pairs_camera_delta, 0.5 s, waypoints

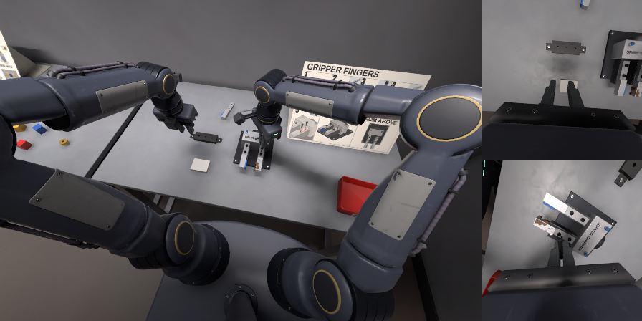R 78 -63 644, 1 53 85, -39 -78 49, 4. L -184 -105 625, 5 34 94, 98 18 -11, 23. Base. Head 13 58. Camera 644, 0 -52 -85

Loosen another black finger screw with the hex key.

R: position x=+1 y=-5 z=+3 rotation rx=+0.3 ry=+32.5 rz=+52.5 grip=-4 | L: position x=+0 y=+0 z=+0 | base forward=+0 left=+0 turn_left=+0.0
